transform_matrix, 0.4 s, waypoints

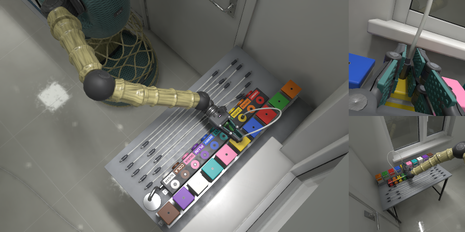R 1037 -99 179, 100 -7 -2, -7 -100 0, 14. Base. Camera 1115 -548 1630, -23 22 -95, 74 67 -2
matrix: 0.024 -0.067 0.997 1.037 -0.006 -0.998 -0.067 -0.099 1.000 -0.005 -0.024 0.179; gripper: 0.014
base: 0.000 0.000 0.000

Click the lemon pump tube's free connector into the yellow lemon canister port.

matrix: 0.024 -0.068 0.997 1.036 -0.004 -0.998 -0.068 -0.099 1.000 -0.003 -0.024 0.181; gripper: 0.029
